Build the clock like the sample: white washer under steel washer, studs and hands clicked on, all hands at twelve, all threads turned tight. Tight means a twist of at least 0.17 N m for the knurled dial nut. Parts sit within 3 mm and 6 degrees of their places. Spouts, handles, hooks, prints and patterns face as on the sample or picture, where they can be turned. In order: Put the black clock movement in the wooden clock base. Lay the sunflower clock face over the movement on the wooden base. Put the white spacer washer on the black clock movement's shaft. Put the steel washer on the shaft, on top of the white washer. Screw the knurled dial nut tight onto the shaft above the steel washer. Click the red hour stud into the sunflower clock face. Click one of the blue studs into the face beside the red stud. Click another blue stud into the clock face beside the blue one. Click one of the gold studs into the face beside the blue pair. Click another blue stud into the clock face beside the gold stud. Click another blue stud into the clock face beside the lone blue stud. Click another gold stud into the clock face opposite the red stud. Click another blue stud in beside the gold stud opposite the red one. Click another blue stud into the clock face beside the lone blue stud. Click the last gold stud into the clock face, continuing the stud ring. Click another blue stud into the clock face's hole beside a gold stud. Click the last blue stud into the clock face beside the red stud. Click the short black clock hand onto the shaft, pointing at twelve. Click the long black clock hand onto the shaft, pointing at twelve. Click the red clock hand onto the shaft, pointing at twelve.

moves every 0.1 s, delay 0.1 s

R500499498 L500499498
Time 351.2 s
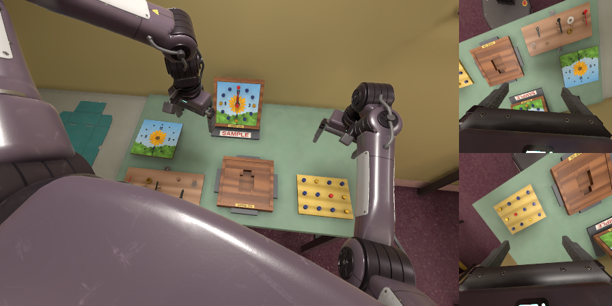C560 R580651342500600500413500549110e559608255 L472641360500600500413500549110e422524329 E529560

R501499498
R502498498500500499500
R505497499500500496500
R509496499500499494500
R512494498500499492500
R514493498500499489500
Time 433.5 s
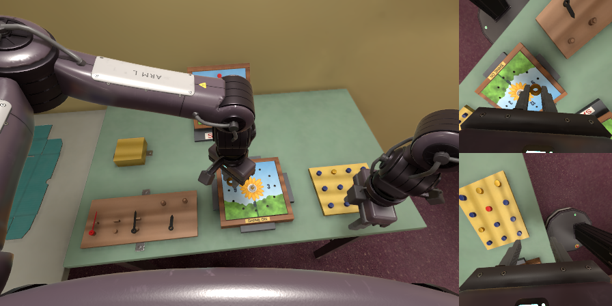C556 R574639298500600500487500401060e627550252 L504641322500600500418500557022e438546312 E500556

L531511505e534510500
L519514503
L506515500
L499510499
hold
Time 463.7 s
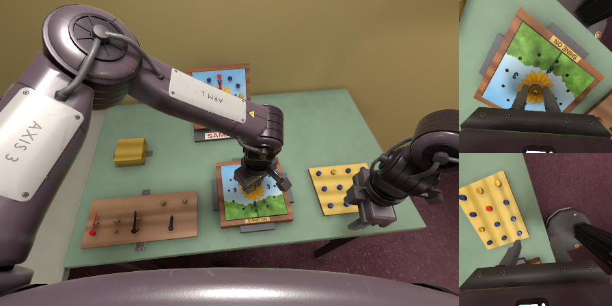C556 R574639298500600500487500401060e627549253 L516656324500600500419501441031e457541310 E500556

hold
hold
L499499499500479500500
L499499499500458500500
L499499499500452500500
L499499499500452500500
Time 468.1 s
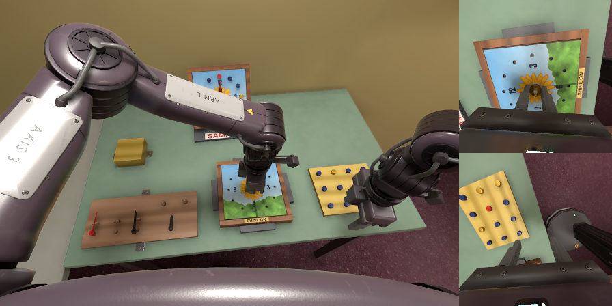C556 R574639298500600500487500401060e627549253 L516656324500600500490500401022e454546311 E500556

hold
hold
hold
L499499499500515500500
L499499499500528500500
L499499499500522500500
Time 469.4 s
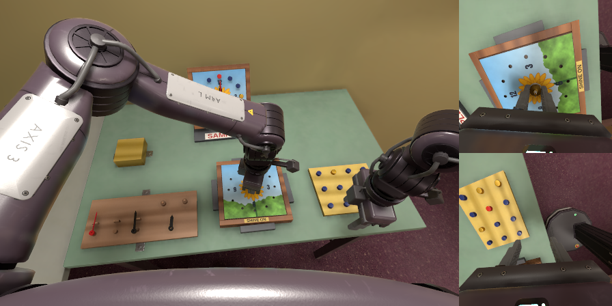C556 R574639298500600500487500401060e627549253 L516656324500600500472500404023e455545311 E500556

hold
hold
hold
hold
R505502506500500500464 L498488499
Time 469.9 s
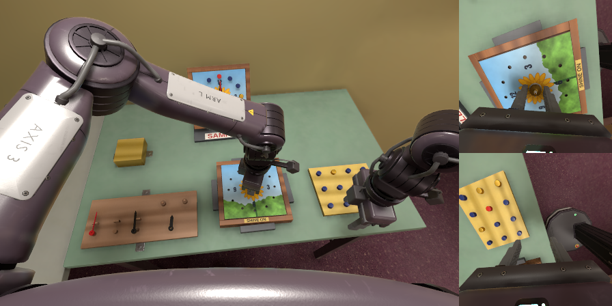C556 R574639298500600500487500401060e627549253 L516656324500600500470500405032e455544311 E500556

R511505514500498500500 L497475499501498500500
R516507521500494500500 L490469497501488500500
R519509525500489500500 L481471495500478500500
R521510530501485499500 L470480493499470500500
R524511532501484499500 L462491491499466500500
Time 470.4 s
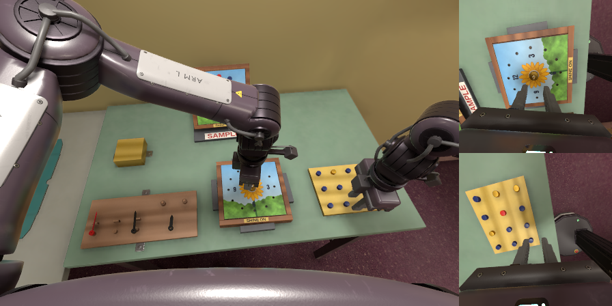C556 R582644308499600500499500400024e626549255 L510643323500600501493501400032e447538311 E500556

R525512533500484500500 L459497490500464500500
R525513532500484500500 L459498490500464500500
R521515526501486499500 L460498489500464500500e461504494
R515517519501489499500 L459498489500464500500e461502491
R508517510501494500500 L459498490500465500500e460502488
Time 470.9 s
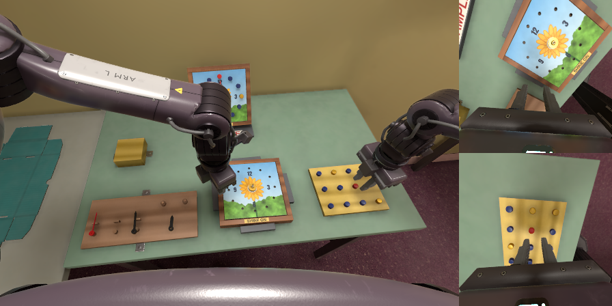C556 R596653326500600500529500404024e623550266 L486642317500600501563500423032e420539308 E500556

R502516503e496501510 L459499490500465500500
R500509499 L459499490500464500500
L459498490500464500500
R499499499 L460498490500465500500
L460498490500466500500
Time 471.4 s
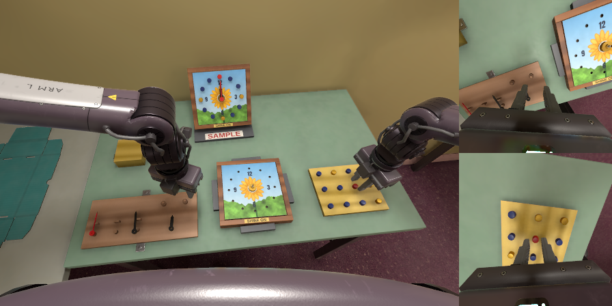C556 R597658327500600500530500405024e623550268 L464641313500600501598500480032e398542298 E500556

L460499490499473500500
L462499491499482500500
L468498492500491500500
L476499494
L487499496
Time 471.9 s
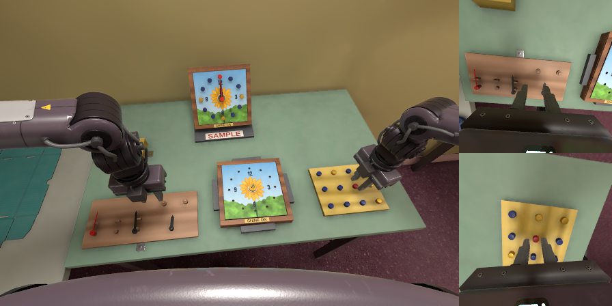C556 R597658327500600500530500405024e623550268 L445641309501600500599499511032e382544283 E500556

hold
L499500500
hold
hold
hold
R500504498
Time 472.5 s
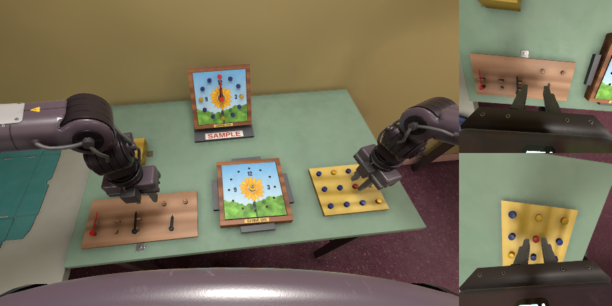C556 R597658327500600500530500405024e623550268 L444641308500600500599500510032e381544281 E500556

R500509498 L500499499
R500509499
R500507500
hold
R499500498
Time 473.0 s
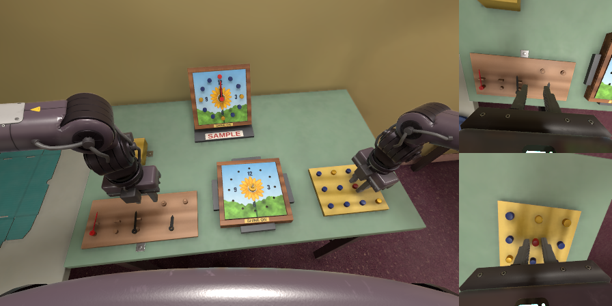C556 R597662327500600500530500405024e622552270 L444641308500600500599500510032e381544282 E500556

hold
hold
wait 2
R500499500
hold
R500499499
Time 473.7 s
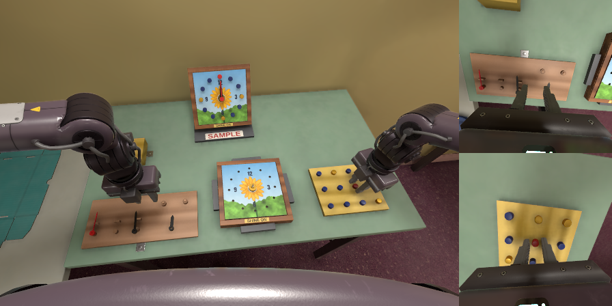C556 R597662327500600500530500405024e622552270 L444641308500600500599500510032e381544282 E500556

hold
hold
hold
R499499499500500500476
hold
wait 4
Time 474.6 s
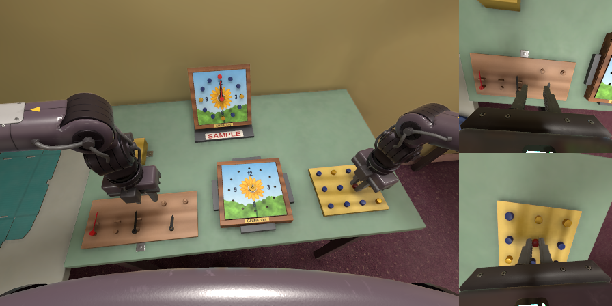C556 R597662327500600500530500405013e622552270 L444641308500600500599500510032e381544282 E500556

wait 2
R499488499
R497477500
R486474502
R473476503
R460485506
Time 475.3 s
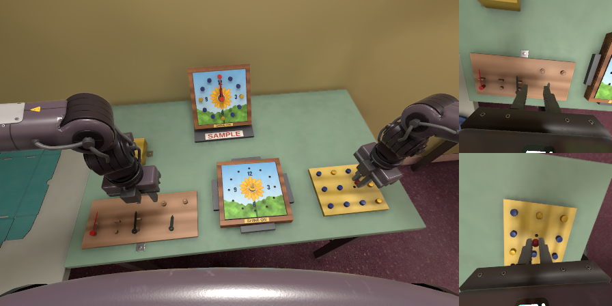C556 R593653328500600500530501405013e622549269 L444641309500600500599500510032e381544282 E500556

R451494507e482497531
R448498508e478497535 Le502496502
R449498508e476500534
R449499506500500500500e473500534
R449499506
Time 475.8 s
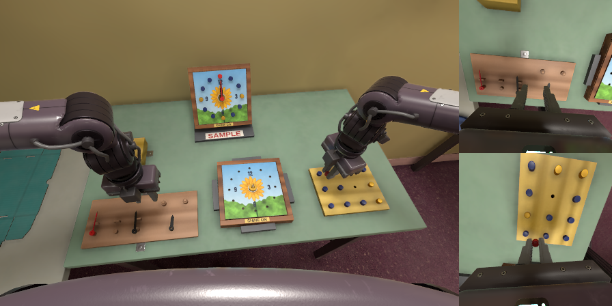C556 R569650332500600500530500405013e614548283 L444640309500600500599500510032e382542282 E500556

R449499507
R449499508
R450499508
R450498508
R450498507e459501524
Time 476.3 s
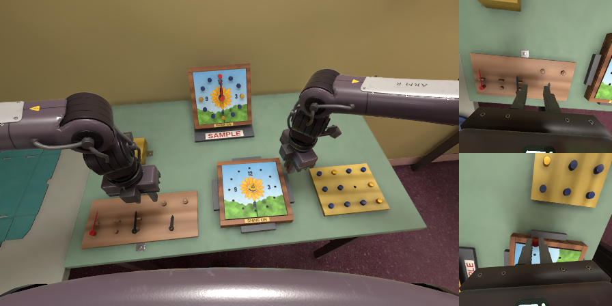C556 R538650337500600500530500405013e593550302 L444640308500600500599500510032e382542282 E500556

R452499507
R458501507
R467504504
R480508502
R491512501
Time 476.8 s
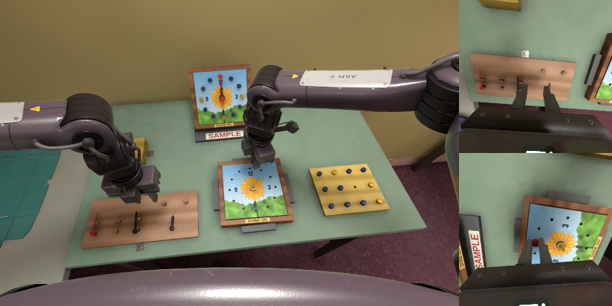C556 R517651341501600500530500405013e577552309 L445641308501600500599499510032e382543282 E500556

R498508500
hold
hold
hold
hold
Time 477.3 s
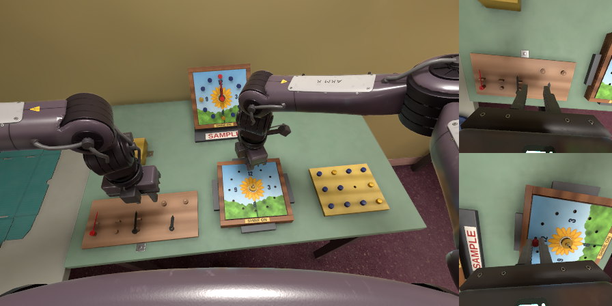C556 R514654341500600500530500405013e574554310 L445640308501600500599499510032e382543282 E500556

hold
R502500499
hold
R502499499
hold
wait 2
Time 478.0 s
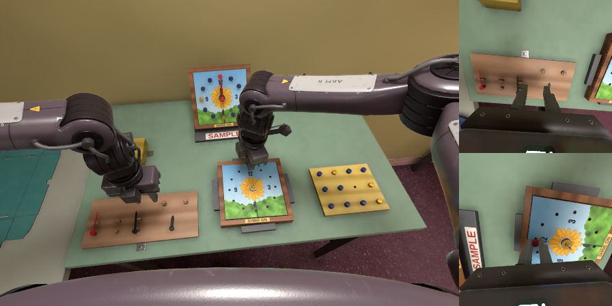C556 R515654341500600500530500405013e574554310 L445640308501600500599499510032e382543282 E500556

R502502498
R502504498
R502504499
R501504500
R500504499
R500504499
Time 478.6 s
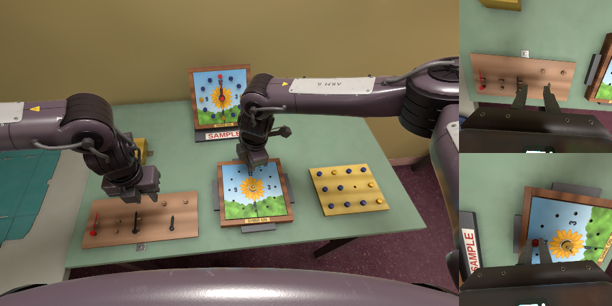C556 R515656341500600500530500405013e574555310 L444640308501600500599499510032e382543282 E500556

hold
hold
R501503499
R501504499
R501506499
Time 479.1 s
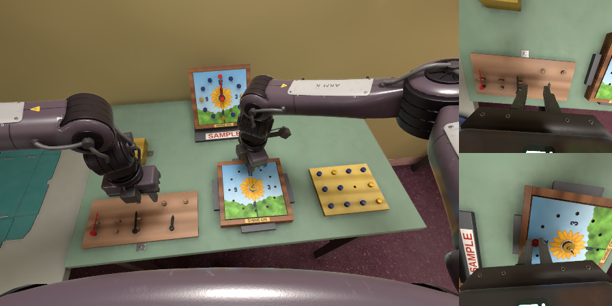C556 R515657342500600500530500405013e574556310 L444640308501600500599499510032e382543282 E500556

hold
R501507498
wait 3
R501508498
R501510498
R501512498
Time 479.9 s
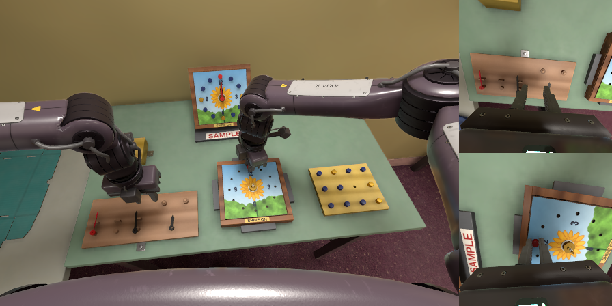C556 R515657342500600500530500405013e573556310 L444641309501600500599499510032e382543282 E500556

hold
hold
hold
R501506498
R501501498
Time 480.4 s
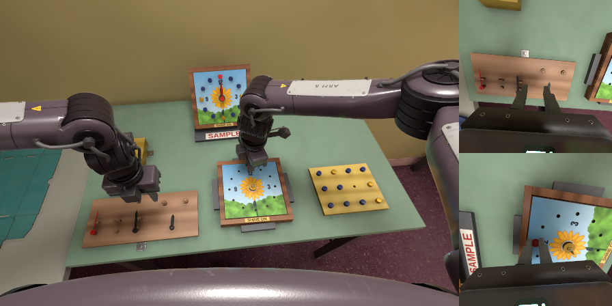C556 R515657342500600500530500405013e573556311 L444641309501600500599499510032e382543283 E500556

R501500498
hold
hold
hold
R500500498500500500511
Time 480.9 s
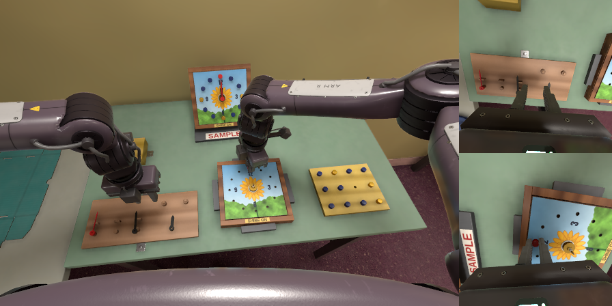C556 R515657341500600500530500405013e574556309 L444640308501600500599499510032e382543281 E500556

hold
hold
hold
hold
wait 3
R504488500
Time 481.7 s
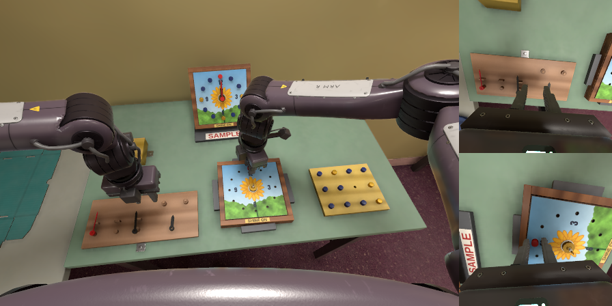C556 R515657341500600500530500405024e574556310 L444640308501600500599499510032e382543281 E500556

R509478500
R523480499
R539488497e530488490
R549495496
R554500496
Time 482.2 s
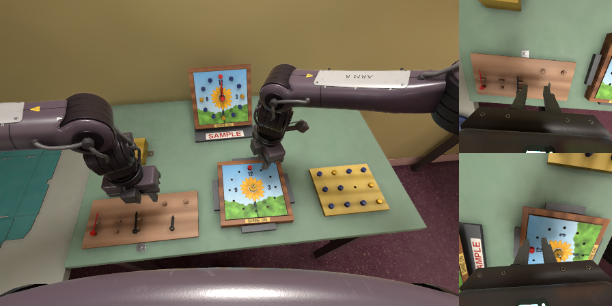C556 R527650341500600500530500405024e583551307 L445641308501600500599499510032e382543282 E500556

R555501496
R554501496
R553501496
R553501496e526495477
R548504496
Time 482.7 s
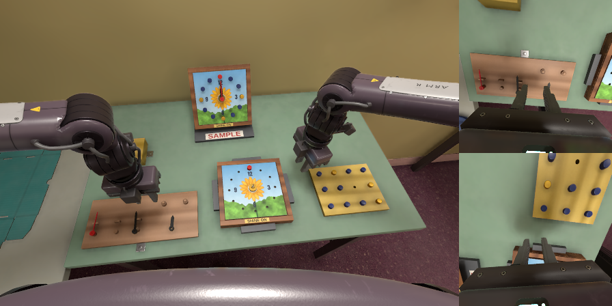C556 R557651339500600500530500405024e604550294 L444641308501600500599499510032e382543282 E500556

R539509497
R524515498
R511519499
R502516499
R500512499
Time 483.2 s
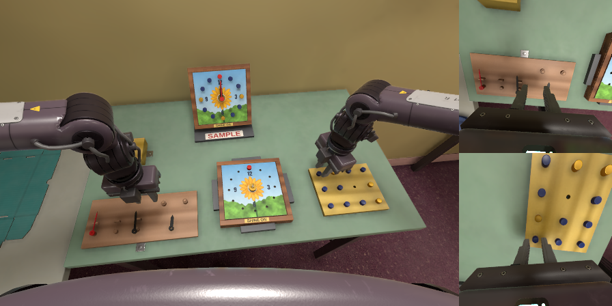C556 R572658338500600500530500405024e611551287 L444640308500600500599500510032e381543282 E500556

R499509499
R500507499
hold
hold
hold
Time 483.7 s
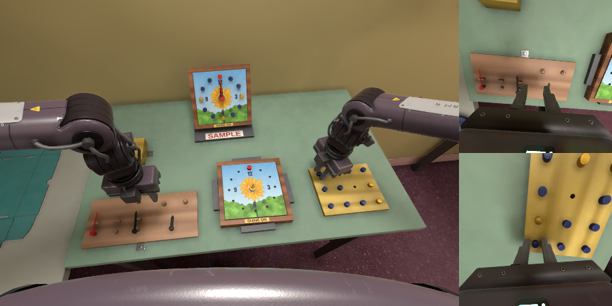C556 R572662338500600500530500405024e610553288 L444640308500600500599500510032e382543282 E500556

hold
hold
R499499499
R498499499
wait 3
R500500499500500500476
hold
R500499499
hold
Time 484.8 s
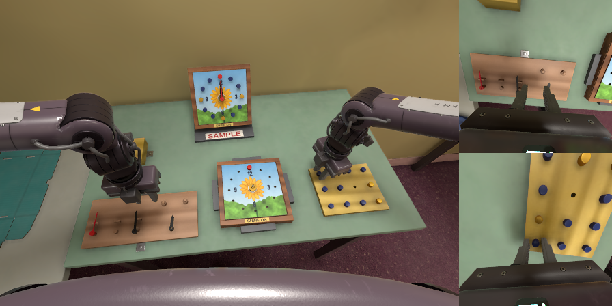C556 R571662338500600500530500405024e610553288 L444640308500600500599500510032e382543282 E500556

hold
hold
hold
hold
R500489499
R497478499
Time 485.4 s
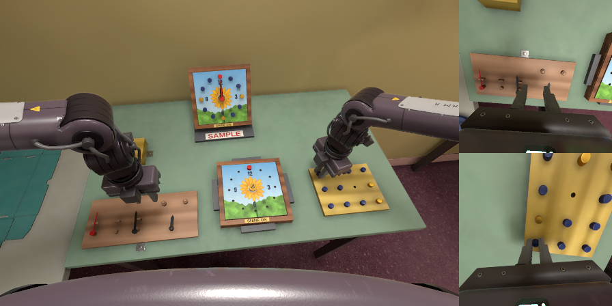C556 R571660338500600500530500405013e610552287 L444640308500600500599500510032e382543282 E500556

R487473499
R475475500e490490510
R462484501e482492519
R453493501
R449498500
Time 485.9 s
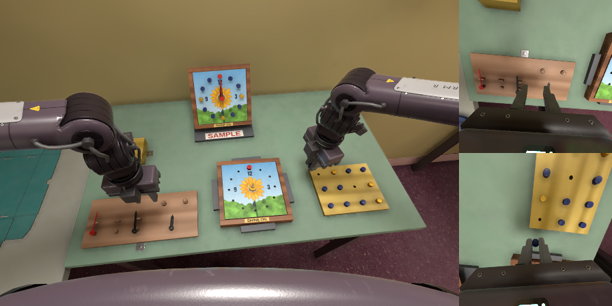C556 R558650339500600500530500405013e607548291 L444640308500600500599500510032e382543282 E500556

R450499499
R451498500
R453499501
R460501500e468502517
R467503500
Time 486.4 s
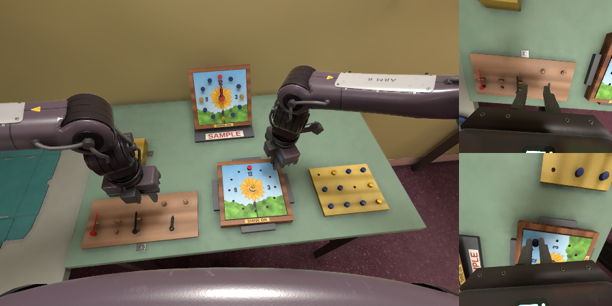C556 R531650340500600500530500405013e590551303 L444641308500600500599500510032e382543282 E500556

R480508500
R492511499
R498508499
hold
hold
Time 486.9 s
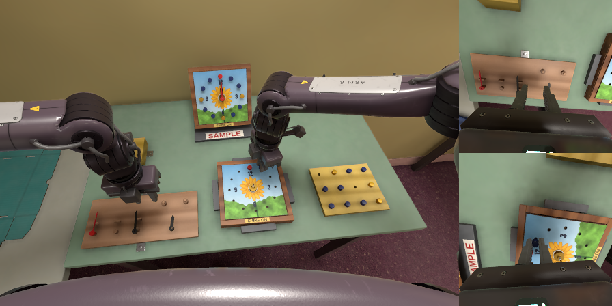C556 R523654340500600500530500405013e582553307 L444640308501600500599499510032e382542281 E500556

hold
hold
hold
R502500499
hold
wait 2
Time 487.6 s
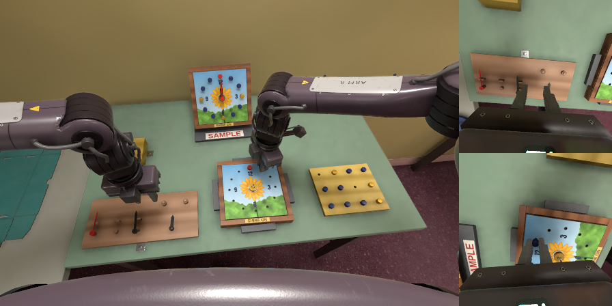C556 R524654340500600500530500405013e582553307 L444640308501600500599499510032e382542281 E500556

R501501499
R501503499
R501505498
R501505498
R501504499
R501504499
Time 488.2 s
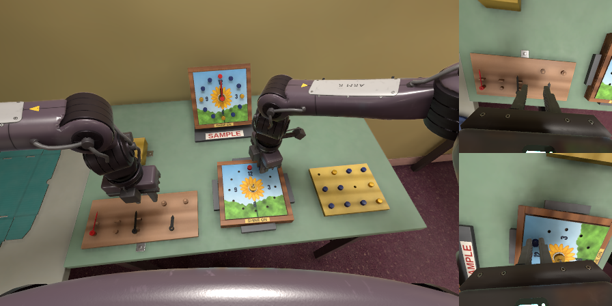C556 R524656340500600500530500405013e582554307 L444640308501600500599499510032e382542281 E500556

hold
hold
hold
R501504499
R501508499
R501511499
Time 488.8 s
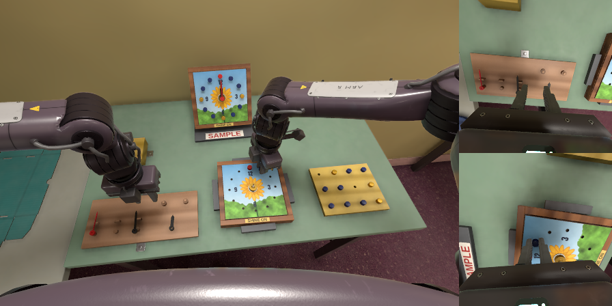C556 R524657340500600500530500405013e582555307 L444640308501600500599499510032e382543282 E500556

R501513499
R501513499
R501512499
R501506499
R501501499
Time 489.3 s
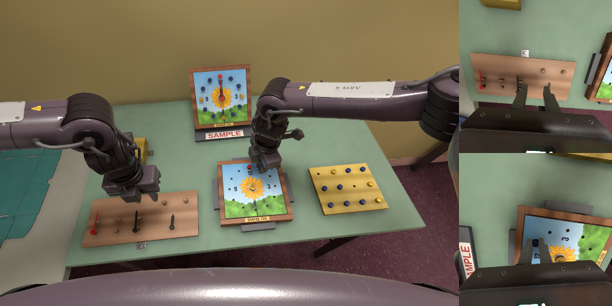C556 R524657341500600500530500405013e581555309 L444640309501600500599499510032e382543283 E500556

R501499499
hold
hold
hold
R501499499500500500511
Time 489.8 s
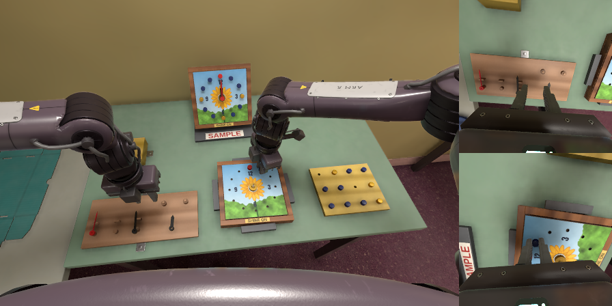C556 R524657340500600500530500405013e582555307 L445640308501600500599499510032e382542282 E500556

hold
hold
hold
hold
hold
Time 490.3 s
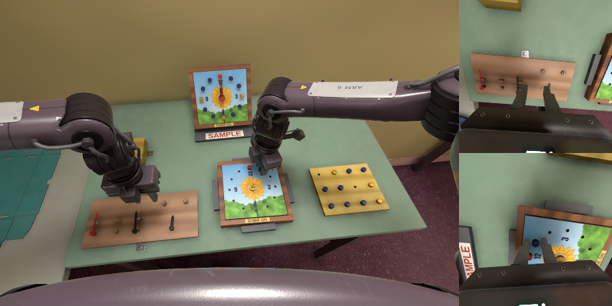C556 R524657340500600500530500405024e582555307 L444640308501600500599499510032e382542281 E500556

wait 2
R502489498
R506480497
R519481493
R533487489e528489487
R543494486
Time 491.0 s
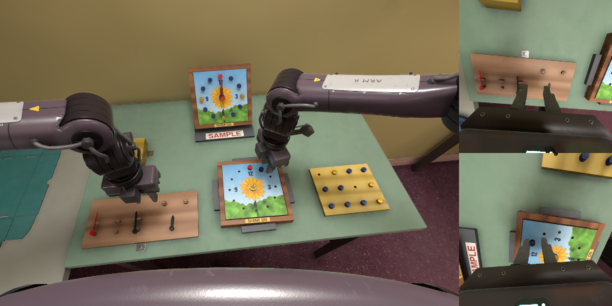C556 R530650338500600500530500405024e587552305 L445640308501600500599499510032e382543281 E500556

R547499485
R549502484
R549501485
R548501484
R546501484
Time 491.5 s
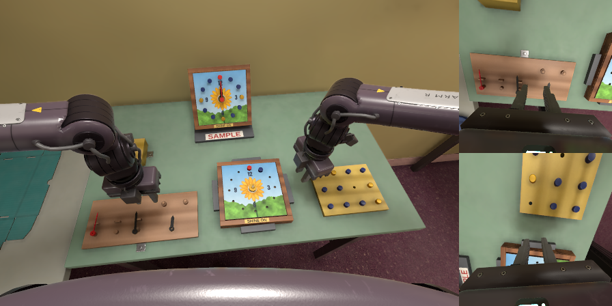C556 R558651329500600500530500405024e610550287 L444641308500600500599499510032e382543282 E500556

R541505487e521498474 Le501500501
R533510489
R520515493
R508518497
R502516499
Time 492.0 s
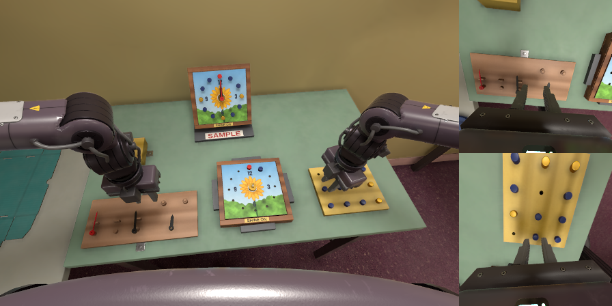C556 R573656325500600500530500405024e617550278 L444640309500600500599500510032e382542282 E500556

R500512499
R499509499
R499507499
hold
R500500499
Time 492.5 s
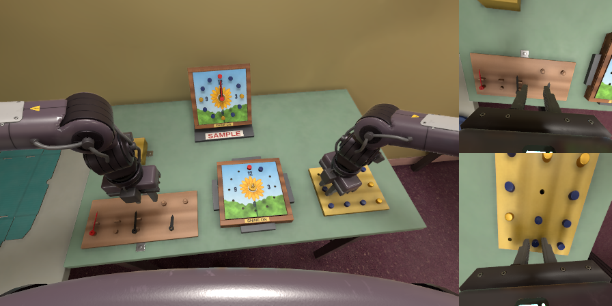C556 R573662325500600500530500405024e617553279 L444640308500600500599500510032e382542282 E500556

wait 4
R499499499
hold
R499500499
R499500499
hold
hold
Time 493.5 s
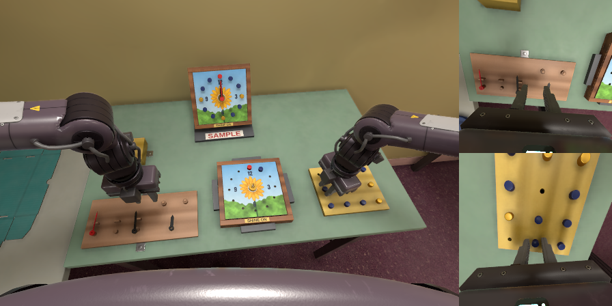C556 R573662325500600500530500405024e616553280 L444640308500600500599500510032e382542282 E500556

R500499499500500500476
hold
hold
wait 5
R499489499
R497479499
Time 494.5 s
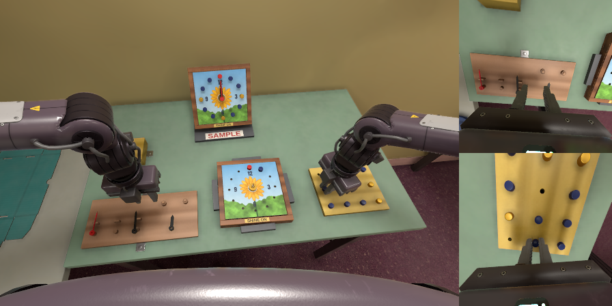C556 R573662325500600500530500405013e616553280 L444640308500600500599500510032e382542282 E500556

R490475501
R480475504
R467483507e483492523
R457492508
R453497509
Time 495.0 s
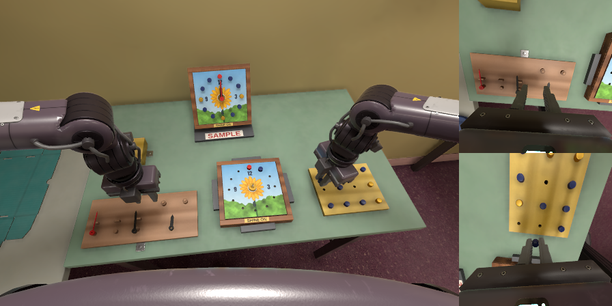C556 R564651327500600500530500405013e614549283 L444640309500600500599500510032e382542282 E500556

R453498509
R455498508
R458499508e466501525
R464502507
R471505506
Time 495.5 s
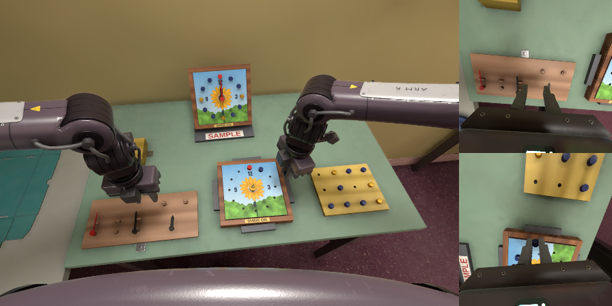C556 R539650332500600500530500405013e597550299 L444640308500600500599500510032e382542282 E500556

R483509503
R494511500
R499507499
R501502499
hold
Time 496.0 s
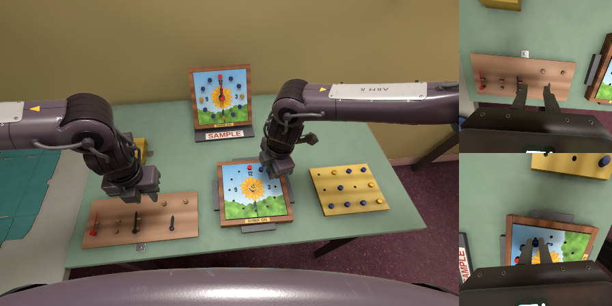C556 R530654334500600500530500405013e590553304 L444640308500600500599499510032e382542282 E500556

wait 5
R501499499
hold
hold
R501502499
R501504499
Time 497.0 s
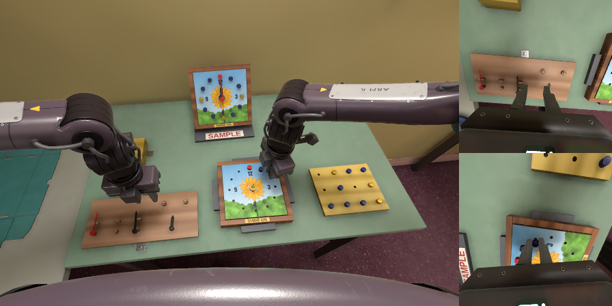C556 R531654334500600500530500405013e590553304 L444640308501600500599499510032e382542282 E500556

R501505499
R501505499
R500504499
R500504499
hold
